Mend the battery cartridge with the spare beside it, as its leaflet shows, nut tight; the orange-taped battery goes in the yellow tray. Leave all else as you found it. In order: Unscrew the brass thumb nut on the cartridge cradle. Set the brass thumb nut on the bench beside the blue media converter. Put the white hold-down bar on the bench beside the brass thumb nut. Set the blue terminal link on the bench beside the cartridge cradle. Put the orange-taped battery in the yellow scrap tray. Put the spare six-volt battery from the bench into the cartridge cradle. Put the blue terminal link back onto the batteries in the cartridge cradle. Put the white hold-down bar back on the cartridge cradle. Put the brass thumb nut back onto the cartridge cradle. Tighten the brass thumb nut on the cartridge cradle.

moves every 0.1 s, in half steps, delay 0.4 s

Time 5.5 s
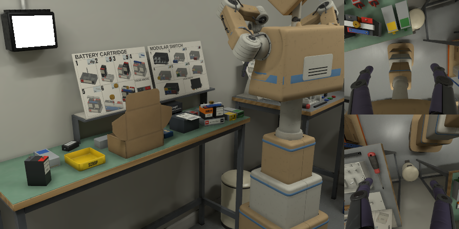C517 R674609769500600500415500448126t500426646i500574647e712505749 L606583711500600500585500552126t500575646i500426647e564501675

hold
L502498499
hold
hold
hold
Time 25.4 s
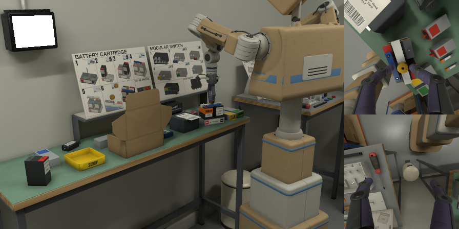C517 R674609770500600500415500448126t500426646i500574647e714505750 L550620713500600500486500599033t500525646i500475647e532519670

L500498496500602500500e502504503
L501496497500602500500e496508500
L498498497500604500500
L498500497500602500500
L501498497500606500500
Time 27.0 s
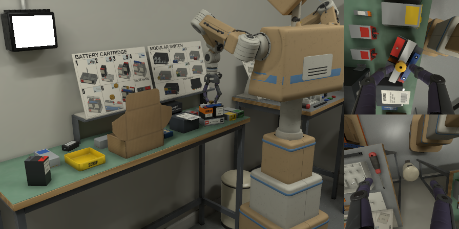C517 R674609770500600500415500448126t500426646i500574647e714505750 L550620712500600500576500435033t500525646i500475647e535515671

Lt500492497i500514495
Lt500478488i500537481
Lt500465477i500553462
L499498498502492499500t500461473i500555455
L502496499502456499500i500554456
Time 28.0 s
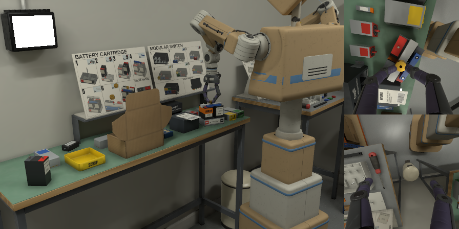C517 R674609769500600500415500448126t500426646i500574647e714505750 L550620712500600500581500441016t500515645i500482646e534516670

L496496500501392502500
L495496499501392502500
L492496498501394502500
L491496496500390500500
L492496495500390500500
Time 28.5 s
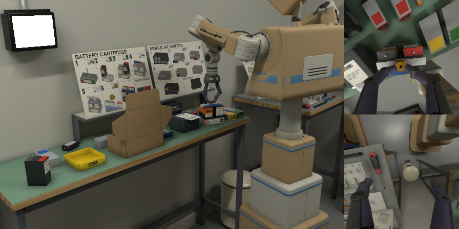C517 R674609769500600500415500448126t500426646i500574647e714505750 L551620712501600500592500539016t500515645i500482646e530521670

L491498494501394502500
L493498493501394502500e498512501
L492496491498392501500e504498502
L494498490498392501500e505500504
L493498488498392501500e505500504
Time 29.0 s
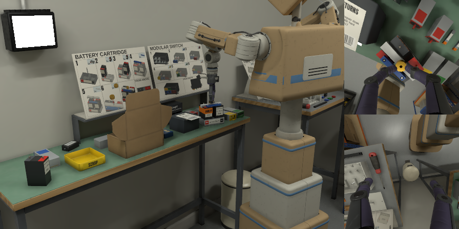C517 R674609770500600500415500448126t500426646i500574647e714505750 L551620713501600500518500598016t500516645i500483646e528527669

L493498488500392500500e501502502
L495498489500392500500e504496502
L495498489500394500500e505502504
L497498490497394499500e505500504
L499498491499394498500e506504506
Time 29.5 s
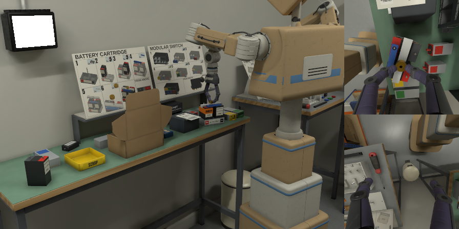C517 R674609770500600500415500448126t500426646i500574647e714505750 L551620714500600500428500569016t500515645i500482646e527528669

L499498491500392500500e501504502
L502498492499392498500e501504502
L503498493499394498500e505500504
L503498493499392498500e505500504
L506498494500392500500
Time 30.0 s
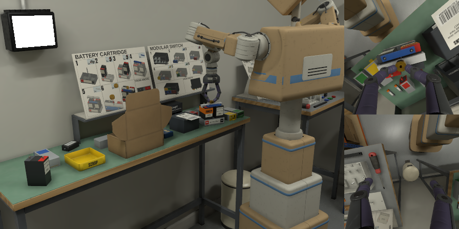C517 R674609770500600500415500448126t500426646i500574647e714505750 L550620713500600501402500478016t500515645i500482646e527528669

L507498493500392500500e506502506
L507498493499394498500e506502506
L509496495499394498500
L509496495501400497500
L507496496502438499500
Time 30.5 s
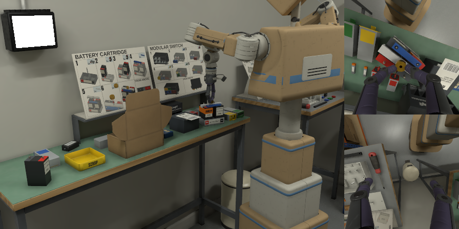C517 R674609769500600500415500448126t500426646i500574647e714505750 L549620713499600501465500406016t500515645i500482646e527528669

L506496499500476500500
hold
hold
L506496499499504498500t500470482i500544471
L506496499499510498500t500489496i500518494
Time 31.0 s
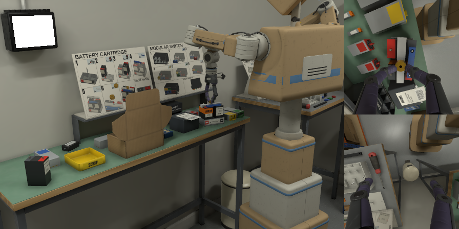C517 R674609769500600500415500448126t500426646i500574647e714505750 L549620712500600500545501411016t500515645i500482646e526531668

L506496499502512499500t500501500i500499500
L506498499502518499500t500503500i500498500
L503498498500550500500t500505500i500496500
L503498498500586500500t500507500i500496500e510482505
L502498496500600500500i500496500
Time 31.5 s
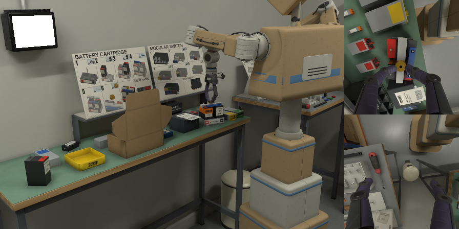C517 R674609769500600500415500448126t500426646i500574647e714505750 L549620712500600500547500412017t500515645i500482646e526531669

L501496497500604500500i500498500
L499496498500604500500
L498498497500606500500i500501500e512480504
L500498496500604500500
L500498496500604500500t500501501
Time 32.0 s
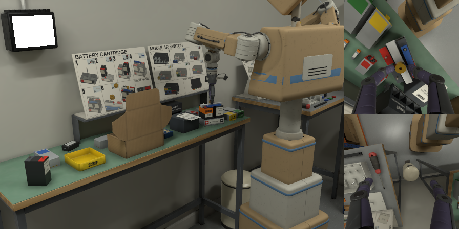C517 R674609770500600500415500448126t500426646i500574647e714505750 L550620713500600500493500400031t500523645i500476647e527528669

L500498496500602500500
L500498496500604500500e515480505
L499496498500604500500
L499496498500606500500e508496505
L500498496500604500500
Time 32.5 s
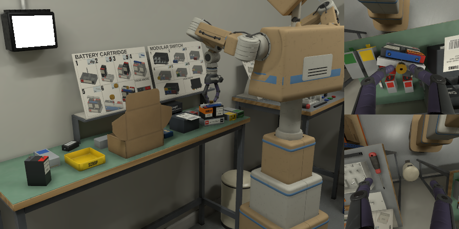C517 R674609770500600500415500448126t500426646i500574647e714505750 L550620713500600500419500442032t500524645i500475647e530523669

L500498496500604500500e502504503
L501498497501602502500
L499498498503602501500e502504503
L500498496500606500500
L500498496500606500500e498506501
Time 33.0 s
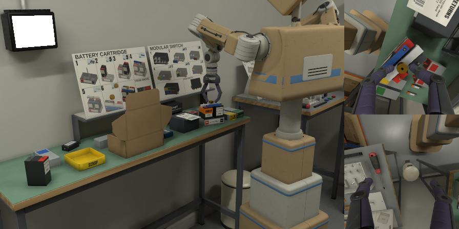C517 R674609770500600500415500448126t500426646i500574647e714505750 L550620713500600500410500544033t500525646i500476647e532519670

L498496497500602500500
L498498497500606500500e501504502
L501498497500606500500e498508501
L501498497500604500500
L498498497500602500500e501502502
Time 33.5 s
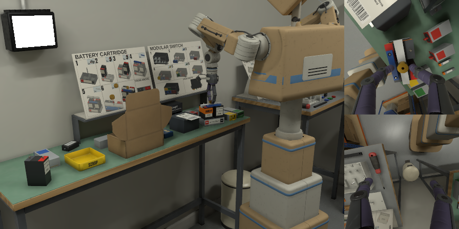C517 R674609770500600500415500448126t500426646i500574647e714505750 L550620713500600500485500599033t500525646i500476647e532519670

L500498496500606500500
L501498497500604500500e498504501
L501496497500606500500
L498498497500604500500
L500498496502602499500
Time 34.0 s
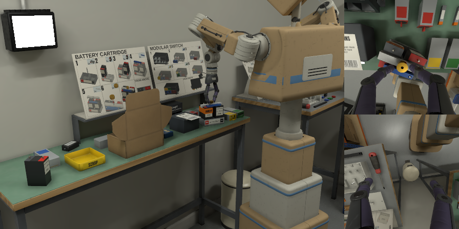C517 R674609770500600500415500448126t500426646i500574647e714505750 L550620713500600500574500567033t500525646i500476647e532519670

L501496497502604499500
L501498497500596500500
L498498497500560500500
L498498497500522500500
hold
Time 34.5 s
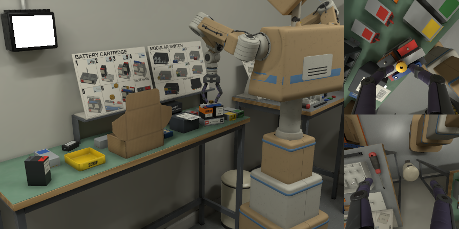C517 R674609770500600500415500448126t500426646i500574647e714505750 L550620713500600500597500476033t500525646i500476647e533517670

hold
Lt500494500i500505500
hold
Lt500494500i500505500
Lt500494500i500506500
Lt500494500i500501500
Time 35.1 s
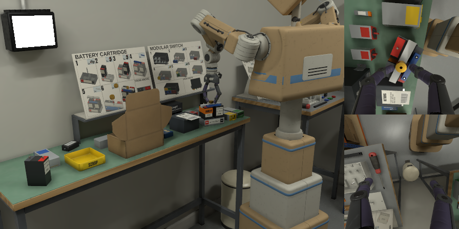C517 R674609770500600500415500448126t500426646i500574647e714505750 L550620713500600500576500435033t500525646i500476647e535515671

Lt500492497i500512496
Lt500476488i500535481
Lt500464476i500552462
L501498497500476500500t500461472i500554455
L501496497500434500500t500461473i500554456
L498496497502406499500
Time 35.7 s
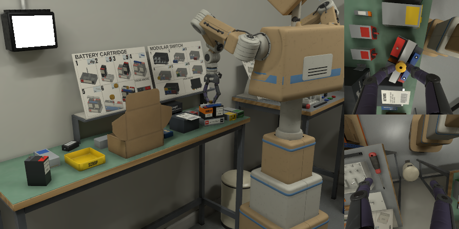C517 R674609769500600500415500448126t500426646i500574647e714505750 L550620713500600500576500435022t500518647i500479647e535515671

L498496497502396499500
L498496497500396500500
L496496498500396500500
L495496496500392500500
L496496493500394500500
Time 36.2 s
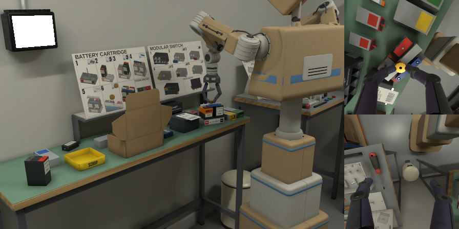C517 R674609770500600500415500448126t500426646i500574647e714505750 L550620713500600500596500472017t500515645i500481646e533517670

L496496493500396500500
L496496493500394500500
L496496493500392500500
L496496493498394501500
L497496490498396501500
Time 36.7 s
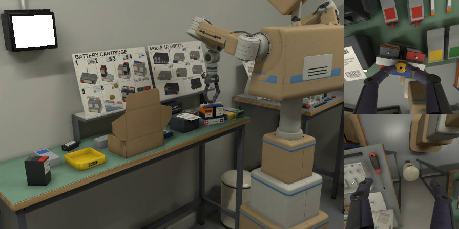C517 R674609770500600500415500448126t500426646i500574647e714505750 L551620713500600500576500565017t500516645i500482646e529523669

L497496490500394500500e500500500
L497496490500392500500e504496502
L498496492500394500500e504496502
L498496492500396500500e505500504
L499496491499394498500e505502504
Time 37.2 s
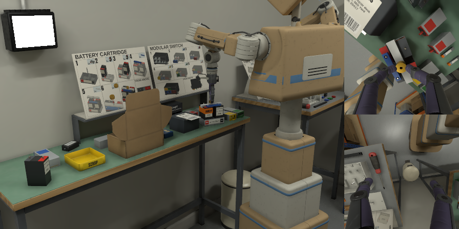C517 R674609770500600500415500448126t500426646i500574647e714505750 L550620713500600500498500600017t500516645i500482646e527529669

L499496491499392498500e505502504
L499496491500392500500e505500504
L500496493500394500500e505500504
L500496493499396498500
L502496492499396498500e505500504
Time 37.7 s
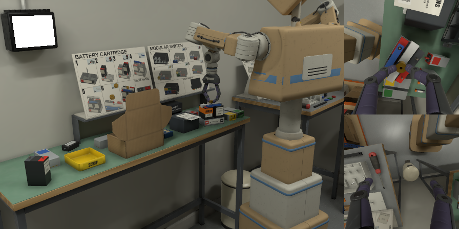C517 R674609770500600500415500448126t500426646i500574647e714505750 L550620713500600501411500545017t500516645i500482646e527528669

L502496492500394500500
L503496493500392500500e505498504
L503496493499394498500
L503496493499396498500e504496502
L503496493500396500500
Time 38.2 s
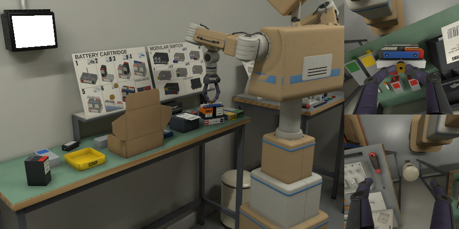C517 R674609770500600500415500448126t500426646i500574647e714505750 L550620713500600500413500450017t500516645i500482646e527528669

L504496495500396500500e502506503
L504496495502394499500
L502496496500418500500
L502496496499462498500
hold
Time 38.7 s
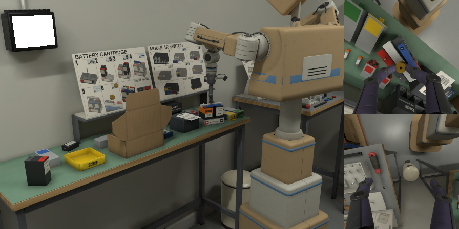C517 R674609769500600500415500448126t500426646i500574647e714505750 L550620713499600500495500400017t500516645i500481646e527528669

hold
L502496496500506500500t500469482i500545471
L502496496500510500500t500489496i500518494
L502496496500512500500t500501500i500499500
L501496497500520500500t500503500i500498500
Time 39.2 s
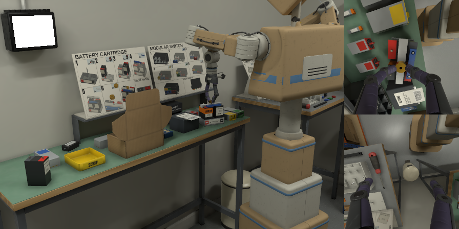C517 R674609770500600500415500448126t500426646i500574647e714505750 L550620713500600500550500413017t500516645i500482646e526531669

L501496497500552500500t500505500i500496500
L501496497500584500500t500507500i500496500e505482501
L500498496500600500500t500506500i500496499
L500498496500604500500i500498499
L500498496500606500500
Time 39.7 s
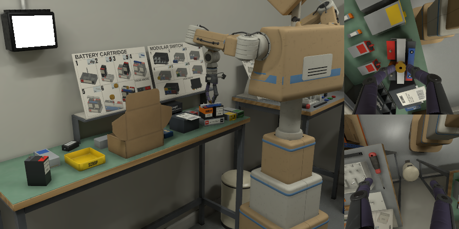C517 R674609769500600500415500448126t500426646i500574647e714505750 L550620713500600500541500409022t500518646i500479647e527530669

L498498497500606500500i500501500e512480504
L499496498500604500500
L501496497500604500500
L500498496500604500500
L498498497500606500500e515480505
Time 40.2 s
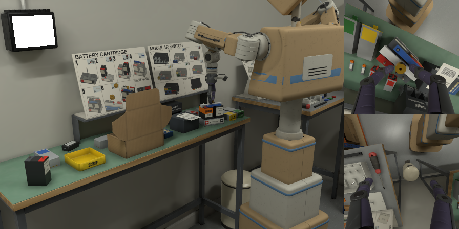C517 R674609770500600500415500448126t500426646i500574647e714505750 L550620713500600500455500411033t500525646i500475646e528526669

L499498498500606500500
L500498496500604500500e507494503
L500498496500604500500
L500498496500604500500e502504503
L501496497500606500500
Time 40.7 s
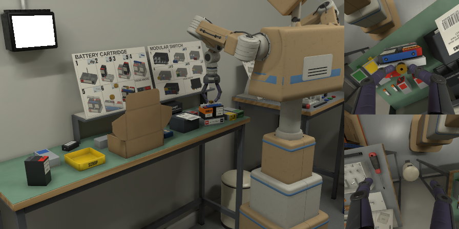C517 R674609770500600500415500448126t500426646i500574647e714505750 L550620713500600500401500488033t500525646i500476646e531520670

L499498498500604500500e501502502
L500498496503604501500e496510500
L500498496500600500500
L500498496500564500500
L499496498
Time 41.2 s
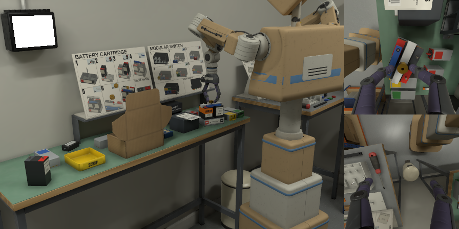C517 R674609769500600500415500448126t500426646i500574647e714505750 L550620713500600500435500576033t500525646i500476646e532519670

hold
L498498497500500500500
hold
hold
Lt500496500i500504500
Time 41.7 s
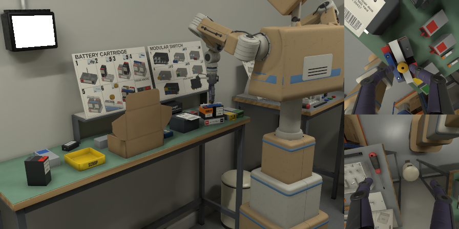C517 R674609770500600500415500448126t500426646i500574647e714505750 L550620713500600500495500600033t500525646i500476646e532518670

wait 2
Lt500501500i500504500
Li500504500
hold
Li500504500
Li500504500
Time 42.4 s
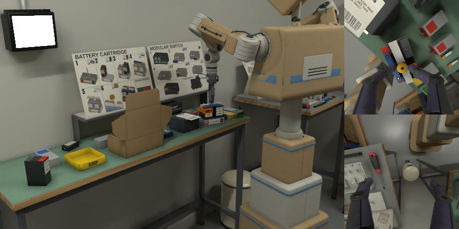C517 R674609770500600500415500448126t500426646i500574647e714505750 L550620713500600500495500600026t500523646i500480646e532519670

Li500500501
Lt500484495i500522490
Lt500470486i500541474
Lt500465481i500547465
L501496497500492500500t500466481i500546465
L501496497500456500500t500465480i500548463
L501496497502416499500t500464479i500549462
L500494496502396499500i500549461
L500494496500394500500t500462476i500552456
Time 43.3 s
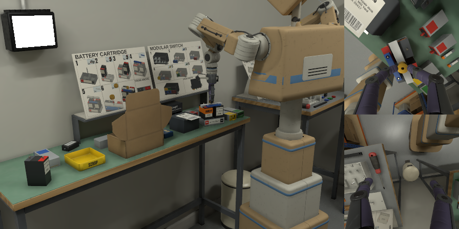C517 R674609770500600500415500448126t500426646i500574647e714505750 L550620713500600500495500600018t500520645i500485646e532519670

L498496497500392500500
L498494497500392500500
L497494495500390500500
L497494495500394500500
L499494494500392500500e501504502
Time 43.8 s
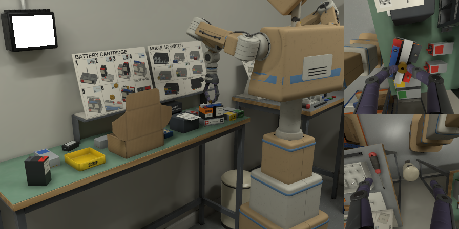C517 R674609770500600500415500448126t500426646i500574647e714505750 L550620713500600500430500572018t500520645i500485646e529523669

L499494494500392500500e504496502
L498492492498390501500e508492505
L499494494498390501500e505498504
L497496495500392500500e501504502
L498498497500392500500e501502502
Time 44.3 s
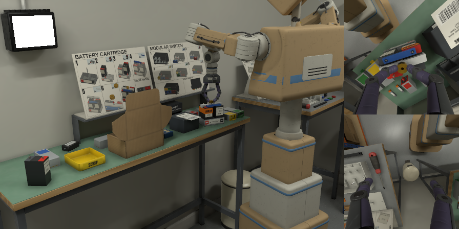C517 R674609770500600500415500448126t500426646i500574647e714505750 L550620713501600500402501481018t500519644i500485646e527528669

L500498496500392500500
L501498497500394500500e505500504
L501498497500394500500
L501496497500398500500e497506499
L500498496502436499500
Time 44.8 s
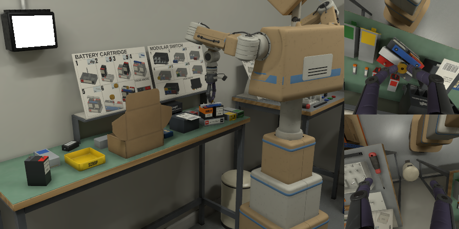C517 R674609769500600500415500448126t500426646i500574647e714505750 L550619713500600500465500406017t500519644i500485646e527527669

hold
L500498496500496500500
hold
hold
L498476497
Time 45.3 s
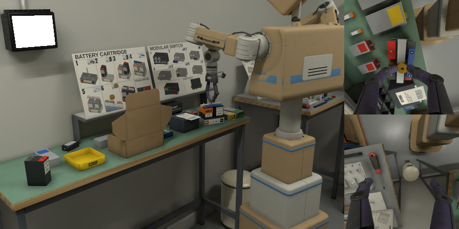C517 R674609770500600500415500448126t500426646i500574647e714505750 L550619713500600500548500412017t500519644i500485646e527529669

L495456491
L482462474500504500500e486464478
L466480455500506500500e473468463
L448490438500508500500e458480446
L435496425500508500500
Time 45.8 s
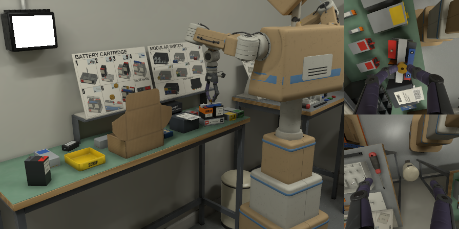C517 R674609770500600500415500448126t500426646i500574647e714505750 L550617713500600500550500413017t500519644i500485646e527528668

L430498416500508500500
L429498414500510500500
L430498416498510501500
L430498416498510501500
L431496418498510501500e472504412
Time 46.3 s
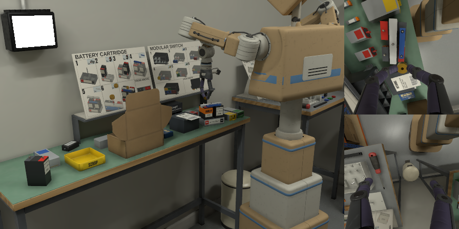C517 R674609769500600500415500448126t500426646i500574647e714505750 L540612700500600501545501411017t500519644i500485646e517521655

L433498417498510501500e479506412
L434502419500510500500e485514413
L436510422500510500500e489520417
L446532435498508501500
L464556456
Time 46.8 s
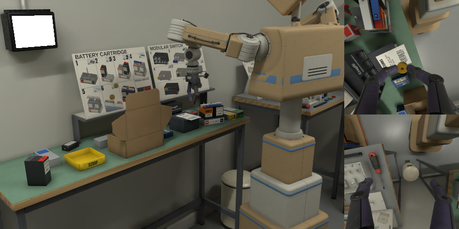C517 R674609769500600500415500448126t500426646i500574647e714505750 L523612680500600501537501407017t500519644i500485646e506523630

L482578478498502501500
L495594491e494552518
L502596499e494560520
L503592498
L503568498
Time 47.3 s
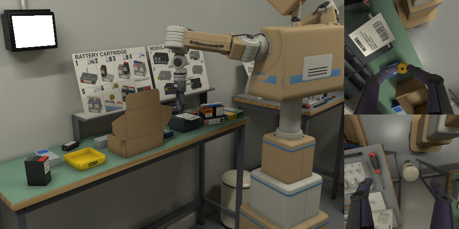C517 R674609769500600500415500448126t500426646i500574647e714505750 L506619660500600500529500404017t500519644i500485646e503529611

L503550498
L503532501
L503520501
L503508501
hold
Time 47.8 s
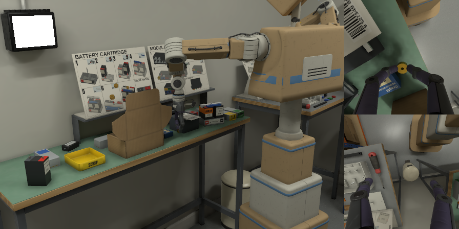C517 R674609769500600500415500448126t500426646i500574647e714506750 L505644658500600499529499404017t500519644i500485646e502542615

hold
hold
L502498499500498500500t500480491i500532483
Lt500499500i500501500
Lt500502500i500498500
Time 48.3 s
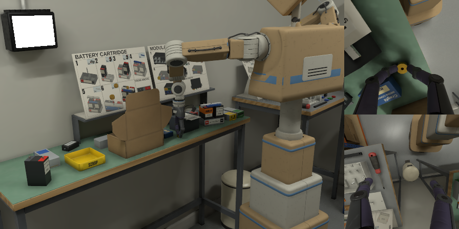C517 R674609769500600500415500448126t500426646i500574647e714506750 L505649659500600500529500404017t500519644i500485646e503545617

L502494499t500503500i500496500
L502474499500502500500t500510500i500487500
L502446499t500526501i500472500
L503418498t500535501i500464500
L503400498t500539501i500461500
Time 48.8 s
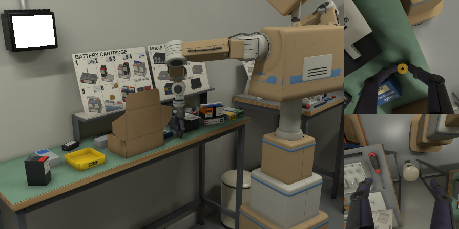C517 R674609769500600500415500448126t500426646i500574647e714506750 L505649659500600500530500405022t500522645i500483646e503545617

L504392500t500529500i500466499e502454485
L507394503e503452493
L516414514499508498500t500507499i500489499e503454510
L523440523499516498500e504460526
L529460532498526501500t500501500
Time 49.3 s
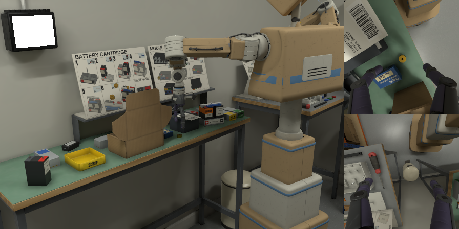C517 R674609769500600500415500448126t500426646i500574647e714505750 L505631659500600501529501404104t500563647i500442647e503538611

L534478536498534501500
L538490540500538500500
L539494542500538500500
L540496543500536500500
L540498543500536500500
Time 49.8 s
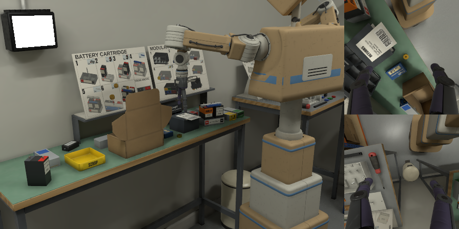C517 R674609769500600500415500448126t500426646i500574647e714505750 L509614664500600501518501402126t500575646i500426646e504528613

L540498543502536499500
L542498542501538497500
L542498542500538500500e520488560
L539496544500536500500e524484558
L539496544500536500500e525490557
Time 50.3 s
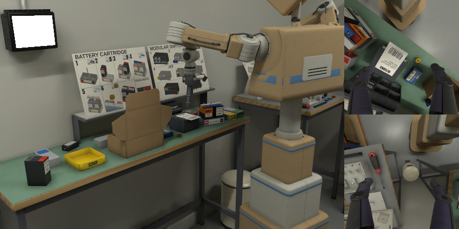C517 R674609769500600500415500448126t500426646i500574647e714505750 L519613676499600500483500402126t500575646i500426646e505525628

L540498543502536499500
L541498545502538499500
L539498542500536500500
L539496542500536500500
L540496543502538499500
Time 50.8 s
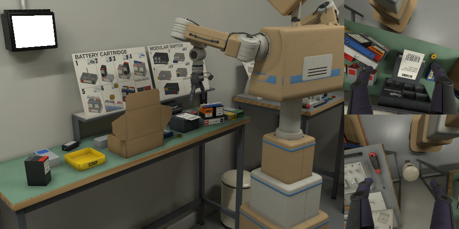C517 R674609769500600500415500448126t500426646i500574647e714505750 L531613690500600500447499415126t500575646i500426646e510522643

L539498542503536501500
L539498542501536502500
L539500542500538500500
L535504537502536499500
L525514525502524499500
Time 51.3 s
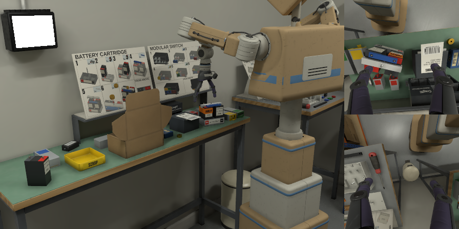C517 R674609769500600500415500448126t500426646i500574647e714505750 L541613702500600500421500439126t500575646i500426646e518521657

L512520512500510500500
L504514502
hold
hold
hold
